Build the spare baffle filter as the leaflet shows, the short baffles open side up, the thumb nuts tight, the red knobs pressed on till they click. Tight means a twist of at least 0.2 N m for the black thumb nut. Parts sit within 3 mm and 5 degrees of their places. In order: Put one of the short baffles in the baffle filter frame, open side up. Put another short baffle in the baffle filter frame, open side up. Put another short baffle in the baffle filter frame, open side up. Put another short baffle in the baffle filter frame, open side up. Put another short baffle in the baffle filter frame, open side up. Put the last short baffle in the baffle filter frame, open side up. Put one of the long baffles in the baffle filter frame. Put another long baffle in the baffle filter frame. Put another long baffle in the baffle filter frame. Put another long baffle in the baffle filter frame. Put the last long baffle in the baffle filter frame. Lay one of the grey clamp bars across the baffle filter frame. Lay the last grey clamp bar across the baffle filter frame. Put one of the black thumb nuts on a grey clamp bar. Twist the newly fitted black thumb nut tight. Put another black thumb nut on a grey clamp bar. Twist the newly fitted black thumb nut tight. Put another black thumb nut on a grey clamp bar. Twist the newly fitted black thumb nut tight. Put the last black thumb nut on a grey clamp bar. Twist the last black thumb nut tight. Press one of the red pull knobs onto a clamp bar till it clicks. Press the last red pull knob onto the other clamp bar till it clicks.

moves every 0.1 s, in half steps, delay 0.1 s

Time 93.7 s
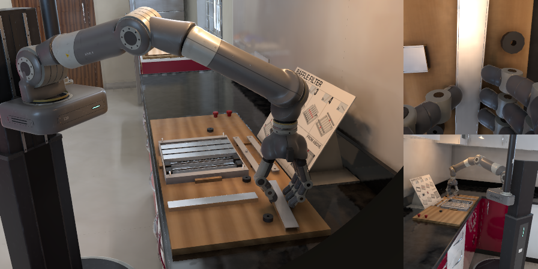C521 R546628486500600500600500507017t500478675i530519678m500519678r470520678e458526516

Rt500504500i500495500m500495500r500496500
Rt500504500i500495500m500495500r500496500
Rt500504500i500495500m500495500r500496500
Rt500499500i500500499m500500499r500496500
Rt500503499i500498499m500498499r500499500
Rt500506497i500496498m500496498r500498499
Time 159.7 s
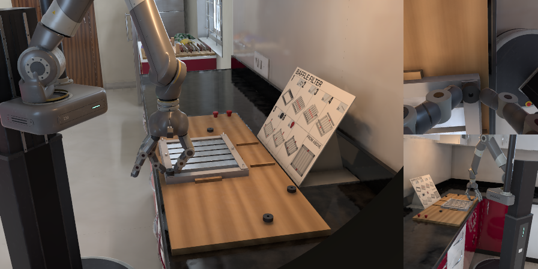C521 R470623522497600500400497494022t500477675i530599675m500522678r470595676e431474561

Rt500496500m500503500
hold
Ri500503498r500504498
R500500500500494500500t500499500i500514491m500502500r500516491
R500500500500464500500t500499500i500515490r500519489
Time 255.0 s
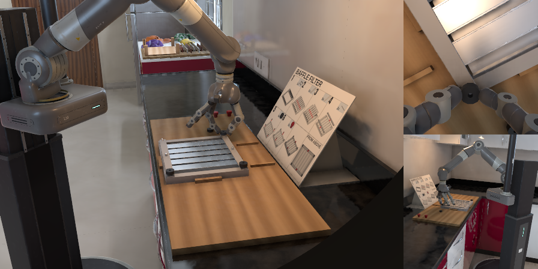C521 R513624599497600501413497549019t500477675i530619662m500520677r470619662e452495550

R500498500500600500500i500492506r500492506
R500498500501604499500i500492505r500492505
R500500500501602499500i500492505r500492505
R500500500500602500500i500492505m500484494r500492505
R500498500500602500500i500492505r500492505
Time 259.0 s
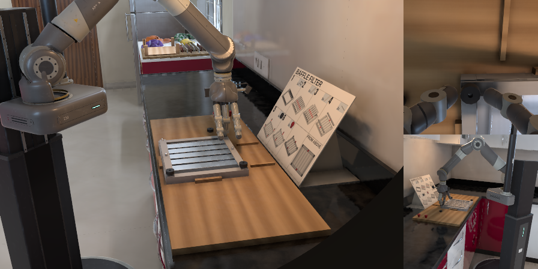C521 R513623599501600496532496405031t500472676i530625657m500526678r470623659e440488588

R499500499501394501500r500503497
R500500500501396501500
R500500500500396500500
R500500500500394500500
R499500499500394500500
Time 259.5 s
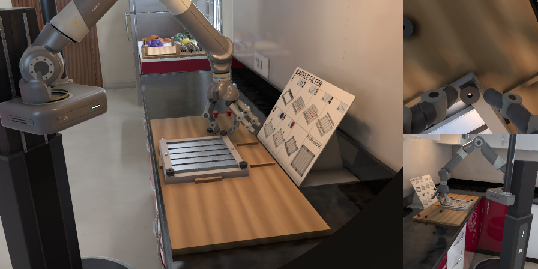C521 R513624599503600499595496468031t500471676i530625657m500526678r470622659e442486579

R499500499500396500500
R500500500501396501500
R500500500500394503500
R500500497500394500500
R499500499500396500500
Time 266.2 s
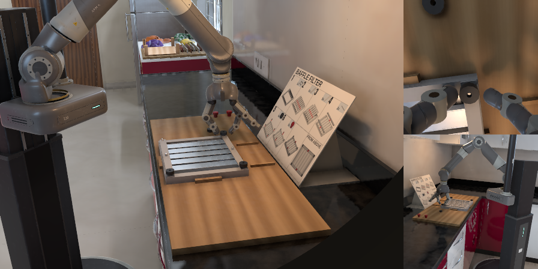C521 R513624599504600500599496511031t500472676i530613667m500526678r470622659e443486574

R499504499500400500500
R499502501500414500500i500512490m500499500r500502498
R500500500500442500500t500504500m500494500
R500500500500476500500
Rt500504500i500505495m500494500r500503497
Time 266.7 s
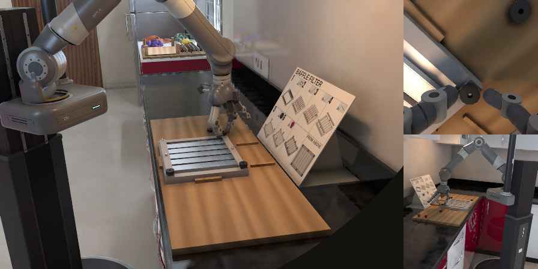C521 R513624599502600503556496583027t500473676i530621660m500523678r470621660e446488564

Rt500504500m500494499
Rt500499500m500498499
Rt500508497i500502498m500486494r500502498
Rt500517493i500499501m500473488r500498501
Rt500523490i500496503m500465482r500495504
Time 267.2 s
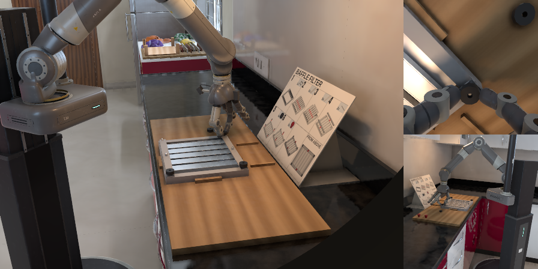C521 R513624599502600503555496583021t500476676i530620661m500520678r470621661e447488564

Ri500494505m500466483r500493505
Ri500493505r500495504
Ri500495503r500497502
Ri500496502r500499500
Ri500495503
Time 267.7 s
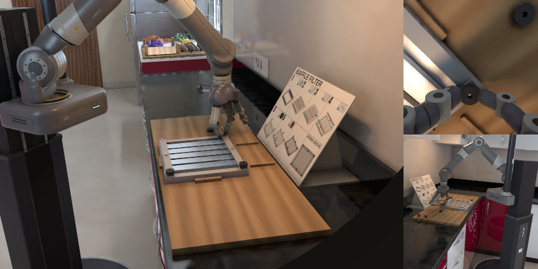C521 R513625599502600503556496583017t500477675i530610669m500518677r470609670e447488564

Ri500492504r500501499
Ri500492505
hold
Ri500494503
R500496500i500498501
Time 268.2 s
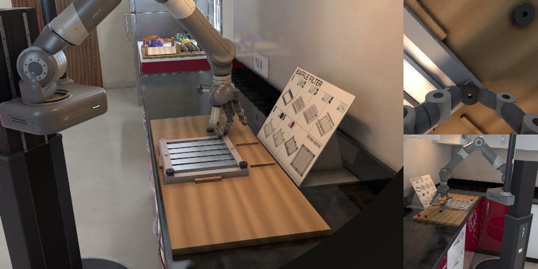C521 R513625599502600503556496583017t500477675i530601674m500518677r470603673e447488564

hold
Ri500498500
R499498499500508500500
R499498499500536500500
R500496500500566500500i500498501
R500496500500586500500
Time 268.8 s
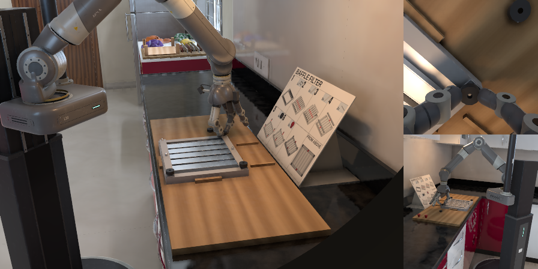C521 R513625599503600503570496571018t500477675i530596675m500518677r470603673e446488567

R500496500500594500500
R500496500500586500500
R499496501500572500500
R499496501500554500500
R500496500500538500500
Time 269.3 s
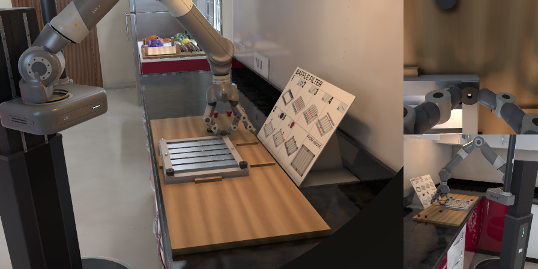C521 R513625599503600500600497502018t500477675i530594676m500518677r470603673e443487576

R500496500500520500500
hold
hold
R499496501500524500500
R496496501500544500500
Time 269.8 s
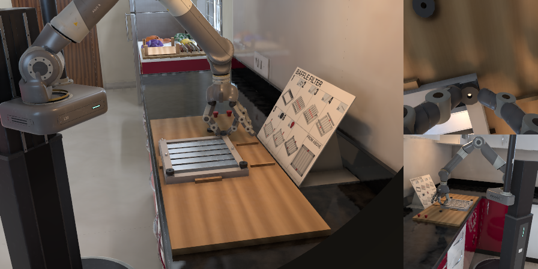C521 R513625599503600500599497490018t500477675i530594676m500518677r470603673e443487577

R496496501500542500500
R499496501500532500500
R499496501500520500500
hold
hold
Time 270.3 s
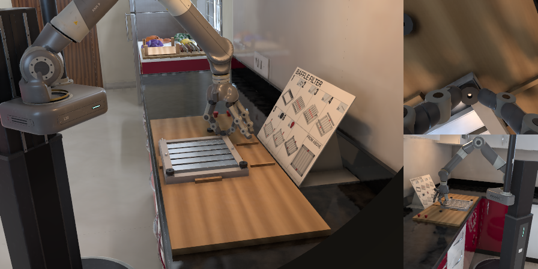C521 R513625599503600499592496460018t500477675i530594676m500518677r470603673e442487580

Rt500517494m500474489r500504497
Rt500506498m500491497r500502499
Rt500499500m500501500r500501500
Rt500498500m500502500
Rt500497500m500502500
R499500499t500497500m500502499r500499500
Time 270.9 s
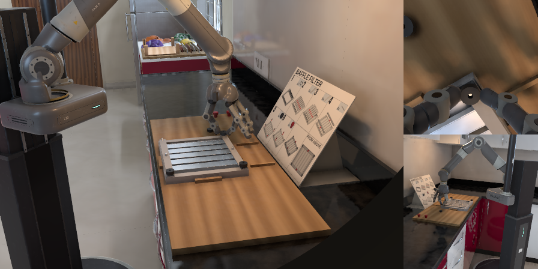C521 R513624599503600499591496460023t500475675i530594676m500522678r470603674e442487581

Rt500497500i500506497m500504499r500504498
Rt500499500r500503499
R499500499500496500500i500511495r500507496
R499500499500472500500i500515491r500512492
R500500500500446500500t500499501i500516490m500501501r500512491
R500500500500428500500i500515489r500508494
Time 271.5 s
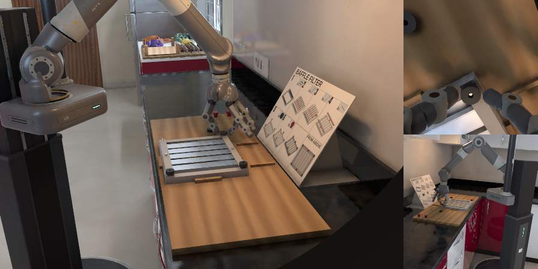C521 R512624599504600499595496468030t500473675i530606671m500526677r470609669e442486579

R500500500500420500500i500512491r500505496
R499500499500418500500i500509493r500505496
R499500499500420500500r500505496
R500500500500428500500r500505496
R500500500499442501500t500505500m500495500r500506494
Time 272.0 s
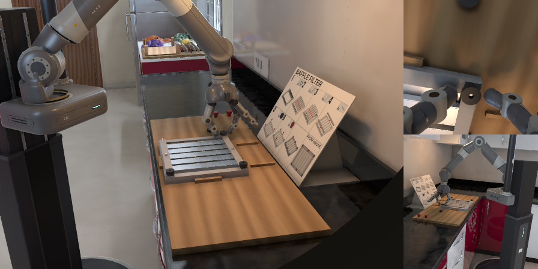C521 R512624599504600502588496547032t500472676i530624657m500527678r470619662e445487569

R500500500499468501500t500506500m500494500
R500500500501490501500m500494500r500504496
R500498500t500506500m500494500
Rt500501499m500498499
Rt500509496i500498501m500485494r500503498
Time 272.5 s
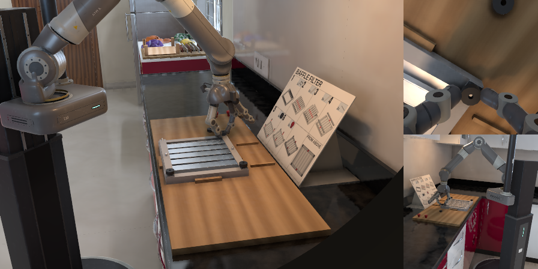C521 R512624599502600502576497565022t500477676i530624657m500522679r470620661e446487567

Rt500518492i500495505m500472487r500499501
Rt500524490i500492506m500465482r500495504
Ri500492506r500491507
Rt500523490i500492506m500466483r500491507
Ri500492505r500492506
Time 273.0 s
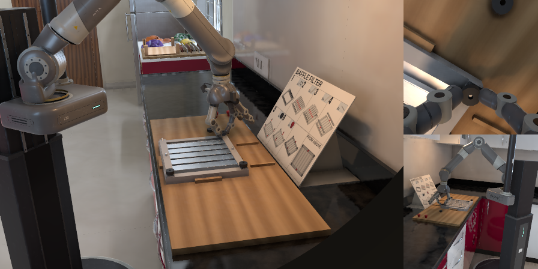C521 R512625599502600502576497564018t500479675i530616664m500520678r470615665e446488567

Ri500492505r500494504
Ri500492505r500497502
R500498500500506500500i500492505r500499501
R500498500500538500500i500492505r500498501
R500498500500570500500i500492504r500498501
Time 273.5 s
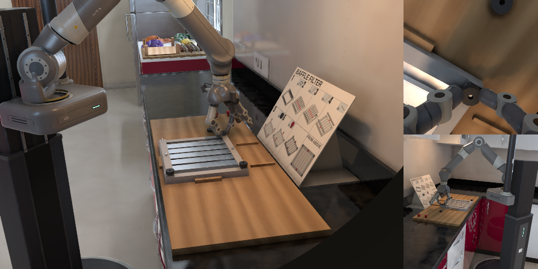C521 R512625599502600502580497560017t500479675i530604672m500519678r470609670e445487568

R500498500499582499500i500492504r500499500
R500498500499578499500
R500498500500564500500
R500498500500546500500
R500498500500526500500
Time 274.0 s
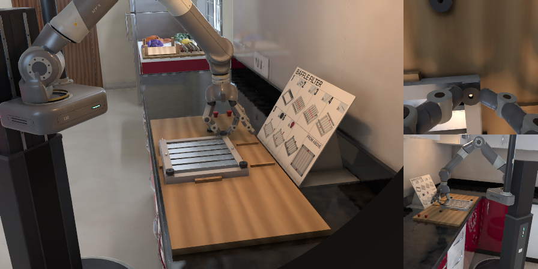C521 R512624599503600500600497502018t500478675i530596676m500519678r470601674e443486575

hold
hold
R500498500500526500500
R500498500500548500500
R500498500500544500500
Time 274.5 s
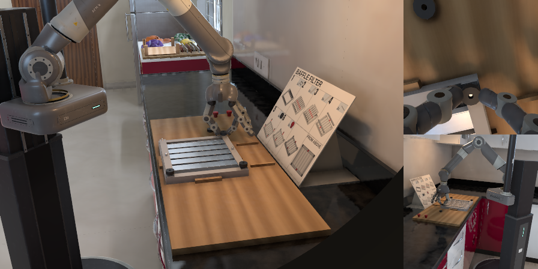C521 R512625599503600499598497479018t500478675i530595676m500520678r470601674e442487578

R499498499500532500500
R499498499500520500500
hold
hold
Rt500517493m500473488r500505497
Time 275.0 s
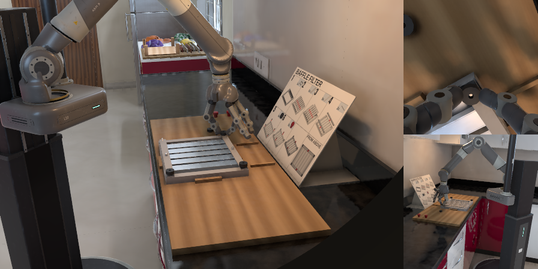C521 R512624599503600499592496461018t500478675i530595676m500520678r470601674e442487580

Rt500506498m500490497r500502499
Rt500499500m500501500r500501500
Rt500498500m500502500
Rt500497500m500502500
Rt500496500m500503500r500499501
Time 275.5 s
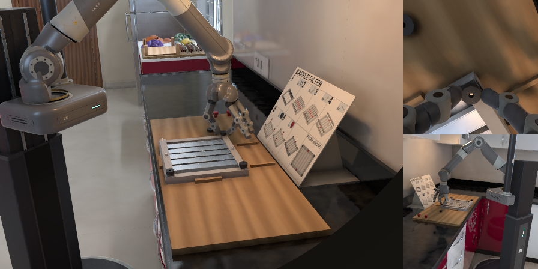C521 R512624599503600499592496460023t500476676i530595676m500523678r470602674e442487580

Rt500495500i500514492m500504500r500511493
Rt500497500i500519489r500516489
Rt500498500i500520488r500513491
Ri500517488r500513489
R500498500i500512491r500509492
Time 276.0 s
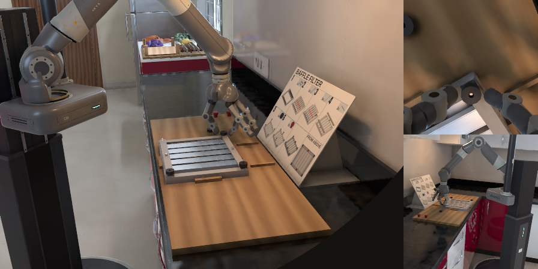C521 R512624599503600499591497460032t500472676i530616664m500527678r470616664e442487580

R500488500r500508493
R499474501500498500500i500504497r500509492
R493458513500488500500r500505496
R486450529500472500500t500498500m500501500r500505496
R478460554500446500500r500502498
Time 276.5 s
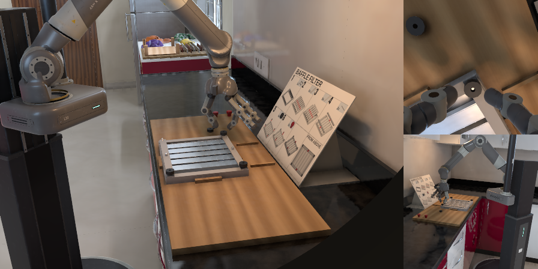C521 R511616602504600499595496470033t500471676i530624658m500527678r470624658e437482579

R469476575500424500500
R466492584499416501500i500501499
R467500580499420501500r500502498
R473512566500434500500
R480518550501450501500r500503497
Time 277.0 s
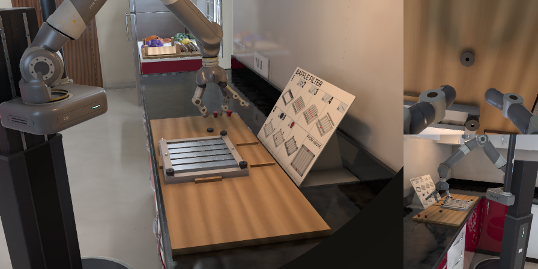C521 R502614623504600501592496540035t500470676i530623658m500528679r470623659e436482581

R488520527501472501500
R496518510i500502498
R499510501
R500502500500500500500
hold
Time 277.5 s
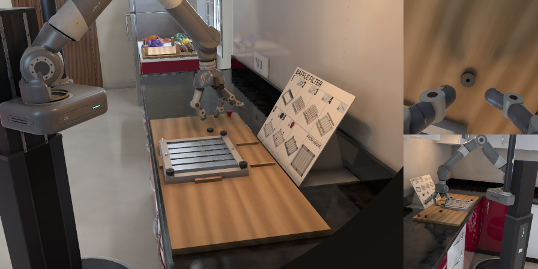C521 R501618627503600502586497552035t500470676i530623659m500528679r470622659e438484582

hold
hold
R499512496
R499528496
R499538496
R499542499
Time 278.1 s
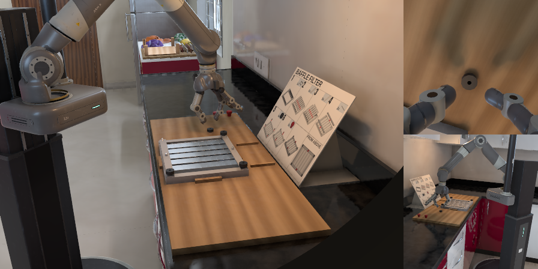C521 R501623626502600502586497552035t500470676i530623659m500528679r470622659e440486583

R499536499
R499528499
R500518500501500499500
R499512499
hold
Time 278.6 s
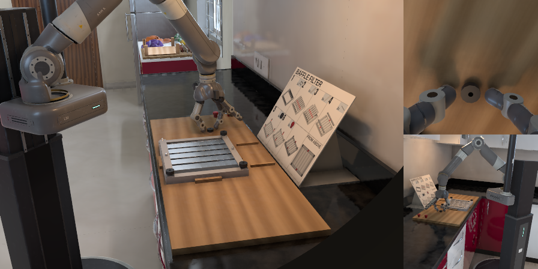C521 R500630626503600502586497552035t500470676i530623659m500528679r470622659e443490584

R500500500
hold
Rt500505500i500502498m500494500r500502498
R500500500
Rt500505500m500494500
Rt500505500m500494499r500503497
Rt500505500m500494499
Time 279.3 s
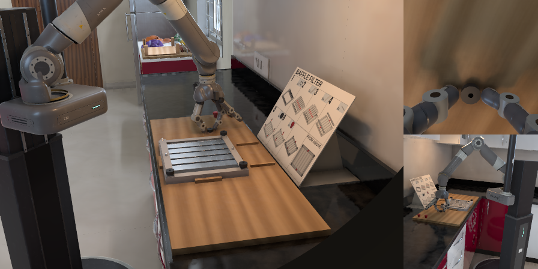C521 R500630626503600502586496552025t500474676i530622659m500523679r470621660e443490584

Rt500501500m500498499
Rt500503499i500502498m500494498r500503498
Rt500505497i500498501m500490496r500499501
Rt500508497i500494505m500488496r500494504
Ri500492506r500492506
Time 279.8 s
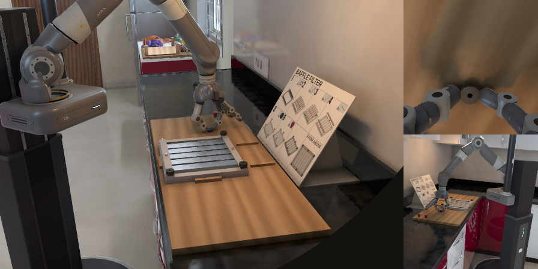C521 R500630626503600502586496552021t500476676i530620661m500520678r470622660e443490584

Ri500494505r500492506
Ri500496503r500492505
Ri500498501r500492505
Ri500498501r500492505
Rr500492505
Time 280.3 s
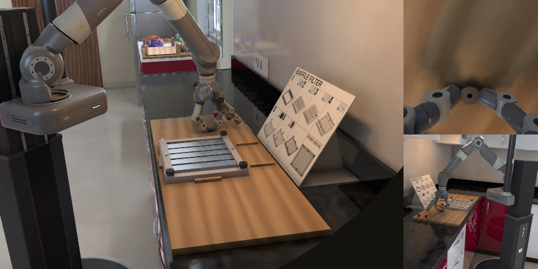C521 R500630626503600502586496552020t500476675i530609670m500519678r470608669e443490584

R500494500i500496502r500492505
R500486500i500495503r500492504
R499470499
R497452497500498500500i500495503
R489436489500484500500r500497501
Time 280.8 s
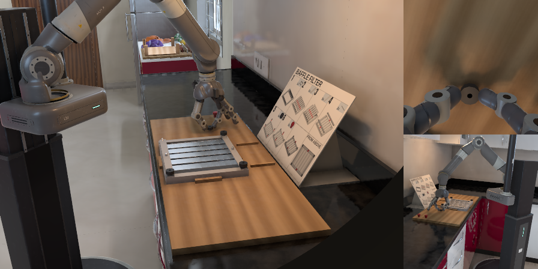C521 R501627626503600502586496552020t500476675i530604672m500519678r470598675e442488584

R473426476500462500500
R456434463499440501500
R444458451499422501500
R437480447499412501500
R435494446499410501500
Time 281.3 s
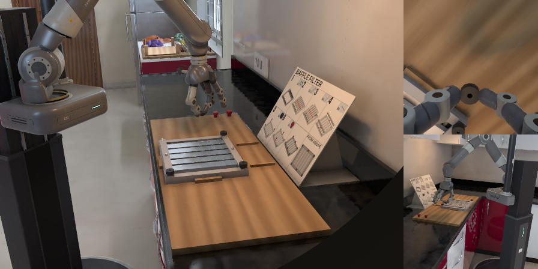C521 R492611618503600503556496583020t500476675i530601674m500519678r470595676e431475572

R435500446499410501500
R437500444499408501500
R435500446500410503500
R434502445500410503500
R437502447499412501500
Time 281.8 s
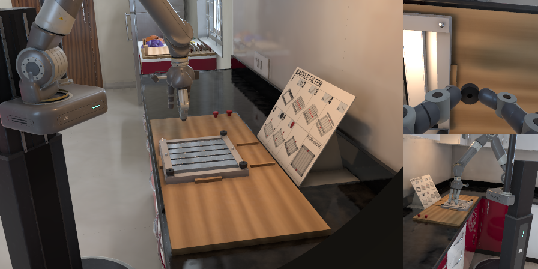C521 R474609604500600504472496596020t500476675i530601674m500519678r470595676e422468558

R443502453499420501500
R451502458499432501500
R461504465499444501500
R473506476500460500500
R486508489501480501500
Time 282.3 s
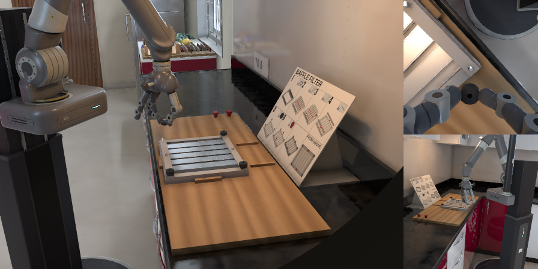C521 R459610590498600502414497551020t500476675i530601674m500519678r470595676e412464550

R493508496500494503500
hold
hold
R500500500
hold
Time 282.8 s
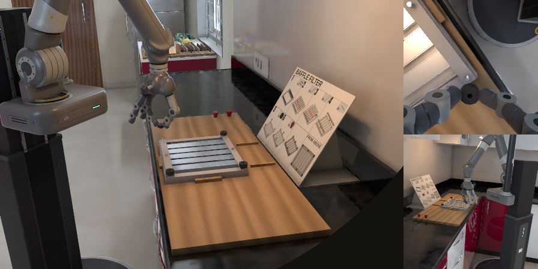C521 R457612590496600502411496546020t500476675i530601674m500519678r470595676e413465549

hold
hold
R503500500
hold
hold
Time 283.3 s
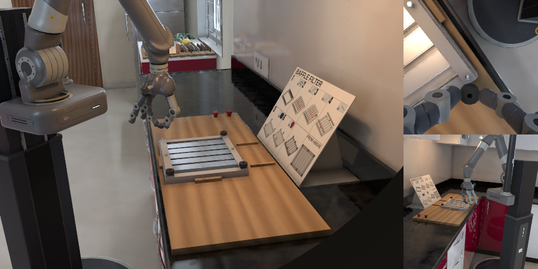C521 R458612590496600502411496546020t500476675i530601674m500519678r470595676e413465549

hold
R499516499
R501532499
R503536500
R501534499499498499500
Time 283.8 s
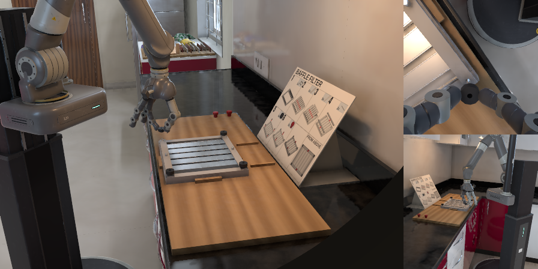C521 R458617589496600502412496546020t500476675i530601674m500519678r470595676e419467549

R497526500
R499518501
R500512500
R500508500
R500506500
